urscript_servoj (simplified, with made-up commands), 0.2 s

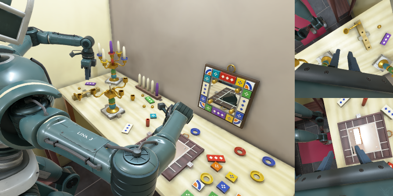R joints 89 77 -100 101 -68 70 -71, 417 -334 152, 0 42 -91, 100 0 0, 67. L joints 104 56 -106 102 96 -93 2, 441 300 206, -10 11 -99, 68 73 1, 25. Torso joints 405. Base. Camera 2 -711 707, 57 63 -53, 74 -67 1
right: servoj([1.5615, 1.3365, -1.7467, 1.7647, -1.1929, 1.2292, -1.2449])
right: rq_move(100)
left: servoj([1.8073, 0.9719, -1.8436, 1.7784, 1.6828, -1.6207, 0.0287])
left: rq_move(197)
set_torso([0.405])
set_base([0.000, 0.000, 0.0000])

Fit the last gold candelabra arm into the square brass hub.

right: servoj([1.5647, 1.3375, -1.7451, 1.7669, -1.1932, 1.2332, -1.2421])
left: servoj([1.8073, 1.0895, -1.9074, 1.8583, 1.5594, -1.6188, -0.3282])
left: rq_move(190)
set_torso([0.403])
